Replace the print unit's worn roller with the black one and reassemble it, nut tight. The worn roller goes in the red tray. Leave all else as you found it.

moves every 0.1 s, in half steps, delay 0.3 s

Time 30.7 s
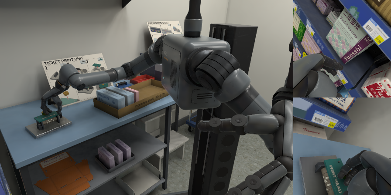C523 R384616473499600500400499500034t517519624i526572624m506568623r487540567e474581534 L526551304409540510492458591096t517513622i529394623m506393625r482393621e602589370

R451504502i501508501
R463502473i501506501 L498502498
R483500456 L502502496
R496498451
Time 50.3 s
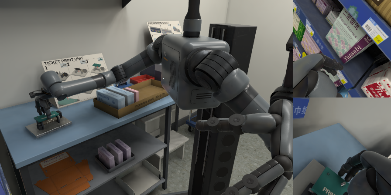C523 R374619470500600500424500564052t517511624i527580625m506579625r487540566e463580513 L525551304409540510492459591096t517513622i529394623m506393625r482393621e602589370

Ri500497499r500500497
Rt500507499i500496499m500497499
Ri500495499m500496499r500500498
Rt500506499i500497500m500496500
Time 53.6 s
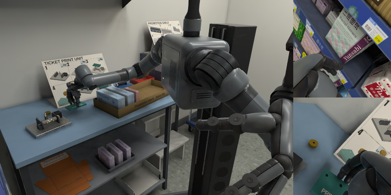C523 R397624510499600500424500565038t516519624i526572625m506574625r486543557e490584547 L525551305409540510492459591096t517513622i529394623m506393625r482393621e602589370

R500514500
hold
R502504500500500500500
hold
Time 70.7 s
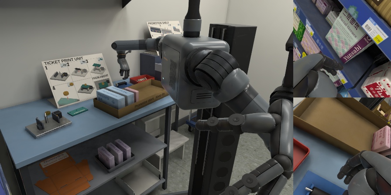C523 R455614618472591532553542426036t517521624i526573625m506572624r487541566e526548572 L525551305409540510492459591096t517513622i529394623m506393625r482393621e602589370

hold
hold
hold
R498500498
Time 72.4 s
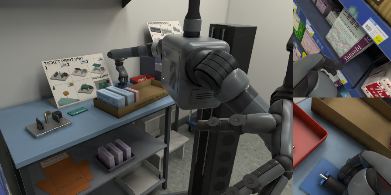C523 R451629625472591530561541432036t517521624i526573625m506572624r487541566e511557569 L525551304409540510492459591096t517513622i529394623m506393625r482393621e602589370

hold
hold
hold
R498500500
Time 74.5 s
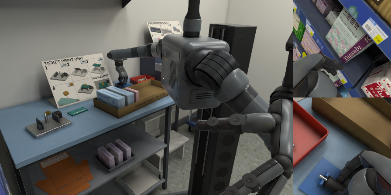C523 R451630625472591531561541432015t516531623i525562625m506563625r487541564e511557569 L525551305409540510492459591096t517513622i529394623m506393625r482393621e602589370

hold
Rr500500497
hold
hold
Rr500501498
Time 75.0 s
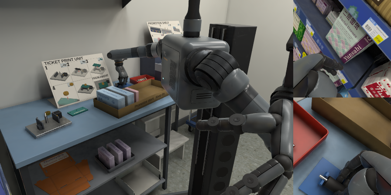C523 R451630625472591531561541432015t516531623i525562625m506563625r487541560e510557569 L525551305409540510492459591096t517513622i529394623m506393625r482393621e602589370

hold
R502500500
L498500500
hold
hold
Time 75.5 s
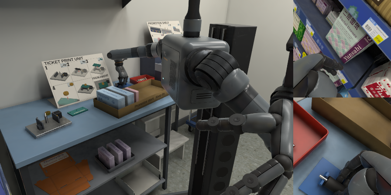C523 R451630625472591531561541432015t516531623i525562625m506563625r487542557e510557569 L525551305409540510492459591096t517513622i529394623m506393625r482393621e602589370

R500492500
R500484500
R500472500
R502462500
R504460497498504500500
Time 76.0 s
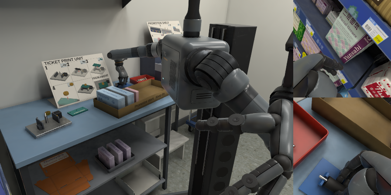C523 R451629625472591531561541432015t516531623i525562625m506563625r487542557e511557569 L525551305409540510492459591096t517513622i529394623m506393625r482393621e602589370

R507462491497508496500
R517442474495518487500e515460506
R522422450494530479500e519448508
R511418423493540473500e509452505 L502500498
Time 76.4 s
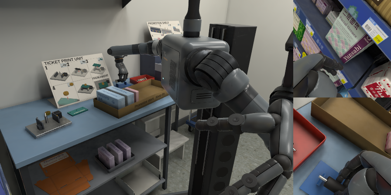C523 R451622625473591530560541431015t516531623i525562625m506563625r487542557e513553570 L525551305409540510492459591096t517513622i529394623m506393625r482393621e602589370

R494428403493550473500e494446499
R471448392494554479500e488450497
R451466387496554485500
R437476390497554494500
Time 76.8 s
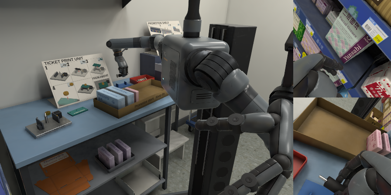C523 R456607615492595531549531418015t516531623i525562625m506563625r487542557e516543571 L525551305409540510492459591096t517513622i529394623m506393625r482393621e602589370

R431486391500554500500e486490496 L500500500
R426492392502554504500 L500500500
R422498394503554506500e484508498
R418502395505552511500e484512498
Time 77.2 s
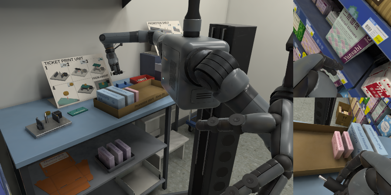C523 R447599590515595527516525404015t516531623i525562625m506563625r487542557e513536570 L525551305409540510492459591096t517513622i529394623m506393625r482393621e602589370

R418506397504552515500e486500496
R418506397504552517500
R418506395506552519500
R422508398506552521500t504519494r500501499
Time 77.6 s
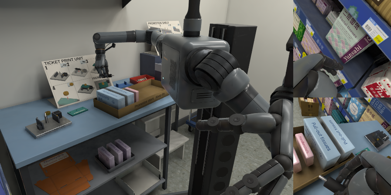C523 R431598567521595523477528407015t516531623i525562625m506563625r487542557e510536569 L525551305409540510492459591096t517513622i529394623m506393625r482393621e602589370

R425512402506552521500
R429512407504550521500
R433510407503548523500 L500500500
R439510408503546523500
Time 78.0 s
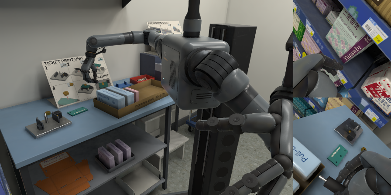C523 R414599544519596520440527425015t516531623i525562625m506563624r487542557e505537568 L525551305409540510492459591096t517513622i529394623m506393625r482393621e602589370

R441510406503548523500
R443512403503552525500
R442514396503554527500
R443514388502560531500
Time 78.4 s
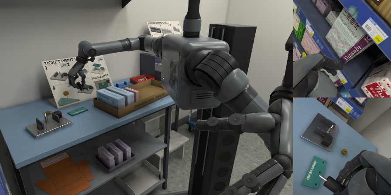C523 R400601524512598517414519452015t517530623i525562625m506562624r486543556e496547565 L525551305409540510492459591096t517513622i529394623m506393625r482393621e602589370

R446514381502564532500
R454516378500566534500
R462516379498566536500
R475520386498564534500
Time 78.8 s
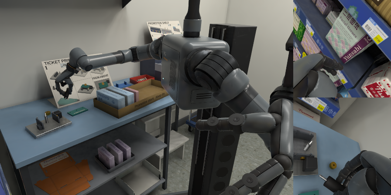C523 R388604502501599515400503493015t517530623i525562625m506562624r486543556e482563554 L525551305409540510492459591096t517513622i529394623m506393625r482393621e602589370

R486524400496558530500t502519494i499489496m500492497
R495528427497544524500
R499530456498528516500
R502520480499514508500
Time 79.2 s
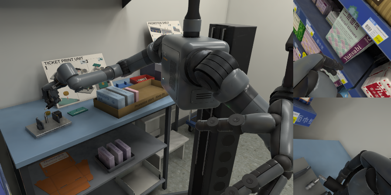C523 R380608477486598516411481542015t517530623i525562625m506562624r486543556e468578528 L525551304409540510492459591096t517513622i529394623m506393625r482393621e602589370

R503506494500504504500e497498494
hold
hold
R500500500
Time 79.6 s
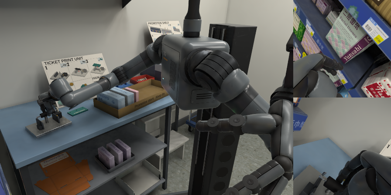C523 R379614466479596518427472562015t517530624i525562625m506562624r486543556e465582513 L525551304409540510492459591096t517513622i529394623m506393625r482393621e602589370

hold
R500506500498500500500
R500518500496500503500
R500524500496500503500
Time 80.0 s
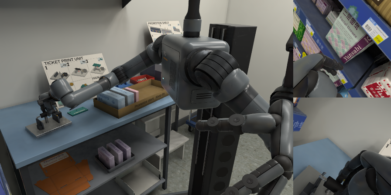C523 R379614466478596518427472562015t517530624i525562625m506562624r486543556e464582514 L525551304409540510492459591096t517513622i529394623m506393625r482393621e602589370

R502524500498500502500
R502522500
R500522500
R500520500
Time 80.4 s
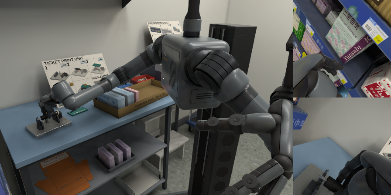C523 R379618466477596515427472563015t517530624i525562625m506562624r486543556e465583514 L525551305409540510492459591096t517513622i529394623m506393625r482393621e602589370

R500520500
R500516500
hold
hold
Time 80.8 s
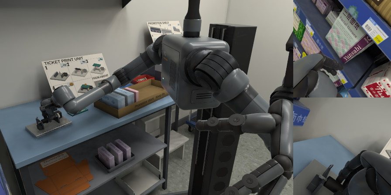C523 R379623466477596515427472563015t517530624i525562625m506562625r486543556e466585513 L525551305409540510492459591096t517513622i529394623m506393625r482393621e602589370

hold
Rt501510497i500494498m500496498
Rt501500500i500499500m500499500
R500500502t500499500i500501500m500501500
Rt500499500i500502500m500502500
Rt500499500i500503500m500503500
Rt500498500i500503500m500503500
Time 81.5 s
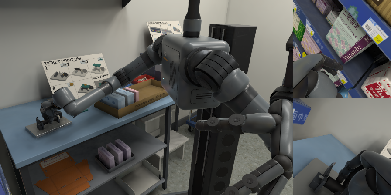C523 R379624466477596515427472563017t517529624i525562625m506563625r486543556e467585513 L525551305409540510492459591096t517513622i529394623m506393625r482393621e602589370

Rt500492500i501508500m500507500r500499504
Rt500494500r500499505
Rm500506500r500499505
R500500500m500505500r500499506
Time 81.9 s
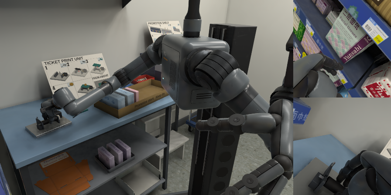C523 R379624466477596515427472563022t517527624i525566625m506566625r486543556e467585513 L525551304409540510492459591096t517513622i529394623m506393625r482393621e602589370

Rr500499505
Rr500499505
hold
hold
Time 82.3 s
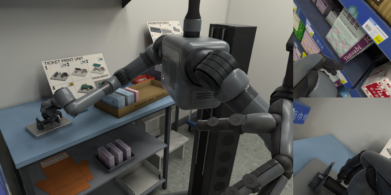C523 R379624466477596515428472563034t517522624i526572625m506572624r487541563e467585513 L525551305409540510492459591096t517513622i529394623m506393625r482393621e602589370

R498500498
hold
R500494498
R500484498
R502474496
R504464497
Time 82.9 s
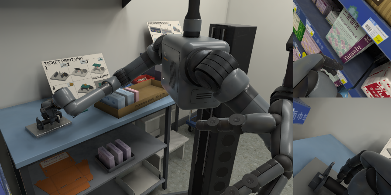C523 R379624466477596515428472563034t517521624i526572625m506573624r487540567e467585513 L525551305409540510492459591096t517513622i529394623m506393625r482393621e602589370

R504468498m500499501
R502484500m500499500e496490503
R500496500
R500500500
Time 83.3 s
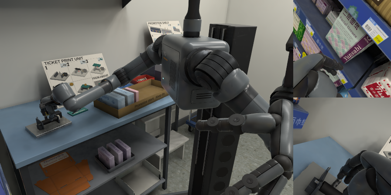C523 R380618465476596515428472563035t517521624i526572625m506574624r487540567e466584514 L525551304409540510492459591096t517513622i529394623m506393625r482393621e602589370

hold
hold
R508488515498500498500t500498500i500503500m500502500
R518480536497500496500t500492500i501508500m500508500
R530492572493500489500t500486500i501513500m500513500
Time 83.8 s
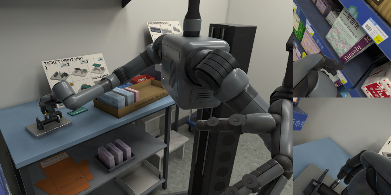C523 R380617465477596515427472563034t517521624i526572625m506572624r487540567e466583514 L525551305409540510492459591096t517513622i529394623m506393625r482393621e602589370

R540510602490500485500t500484500i501515500m500515500
R544516618488500482500e557498597
R544516620488500480500e561488596
R544516618488500480500m500502500e566482587
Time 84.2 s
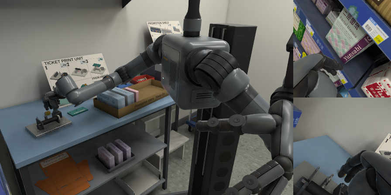C523 R384615474481597513426477564048t517515624i526579625m506579625r487540567e469584522 L525551304409540510492458591096t517513622i529394623m506393625r482393621e602589370

R541518608488500482500e566480574
R531522576493500487500
R519526545497500494500
R506518519498500496500
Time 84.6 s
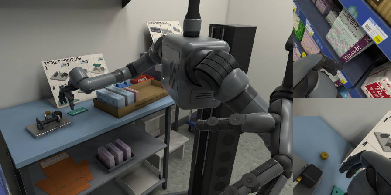C523 R393618500494600504424493565069t516504624i527590625m506590624r487540567e483582543 L525551305409540511492459591096t517513622i529394623m506393625r482393621e602589370

hold
hold
R502500500
R502502502
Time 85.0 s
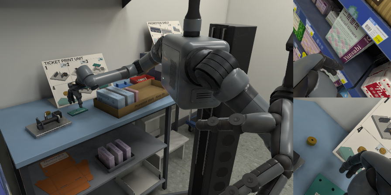C523 R398623511500600500424501564070t516503624i527590625m506590625r487540567e490580550 L525551305409540511492459591096t517513622i529394623m506393625r482393621e602589370

R502518502500502502500
R502534502
R502534502
R502526500
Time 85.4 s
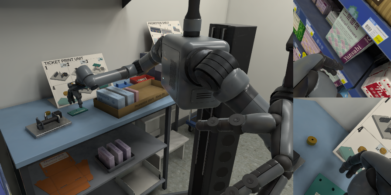C523 R398623511501600500424501565070t516503624i527590625m506590625r487540567e490580550 L525551305409540510492459591096t517513622i529394623m506393625r482393621e602589370

R502522500
R500520500
R500512500
R500504500
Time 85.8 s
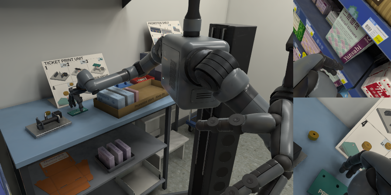C523 R399630512500600500424500565070t516503624i527590625m506590625r487540567e492582550 L525551305409540510492459591096t517513622i529394623m506393625r482393621e602589370

hold
hold
Rt500504500i500496500m500495500
hold
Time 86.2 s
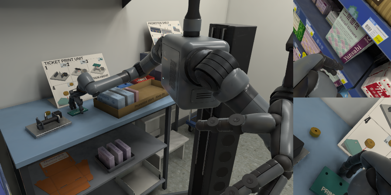C523 R399633512500600500424500565070t516503624i527590625m506590625r487540567e492583549 L525551305409540510492459591096t517513622i529394623m506393625r482393621e602589370

Rt500504500i500496500m500495500
Rt500504500i500495500m500495500
Rt500504500m500495500
Ri500495500m500495500
Rt500504500i500495500m500495500
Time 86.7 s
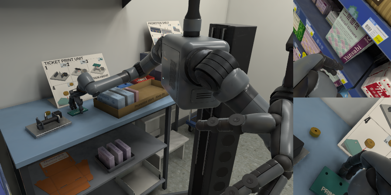C523 R399633512500600500424500565062t517507624i527586625m506585625r487540567e492583549 L525551305409540510492459591096t517513622i529394623m506393625r482393621e602589370

Rt500504500i500495500m500495500
Rt500499500i500495500m500495500
Ri500499500m500501500
Rt501507499i500497499m500497499r500500499
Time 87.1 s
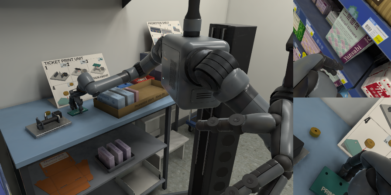C523 R399633512500600500424500565053t517510624i527580625m506579625r487540567e492583549 L525551305409540510492459591096t517513622i529394623m506393625r482393621e602589370

Rt501509499i500499499m500498499r500500498
Ri500498500m500496500r500500497
Rt500507500i500497500m500496500
Rt500506500i500496500r500500498
Rt500506500i500496500m500495499
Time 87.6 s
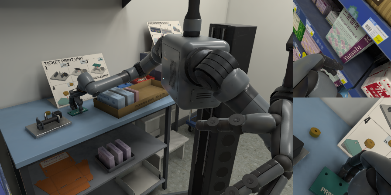C523 R399632512500600500424500565049t517512623i526577624m506577624r487540566e492583549 L525551305409540510492459591096t517513622i529394623m506393625r482393621e602589370

Rt500506500i500496500
Rt501506500i500496500m500495499
Rt501506499i500496499m500495499r500501499
Rt501507499i500496499r500501498
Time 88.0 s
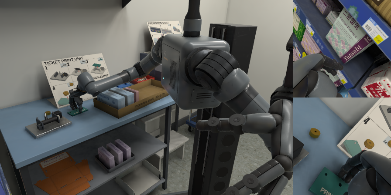C523 R398632512500600500424500565042t517516623i526575624m506575625r487540563e492583549 L525551304409540510492459591096t517513622i529394623m506393625r482393621e602589370

Rt501508499m500494499
Rt501510499i500497500r500500498
hold
R500502500t501512498i500496499m500493498
R500494500
R500482500t501514498i500495499m500492498r500501498
R500470500
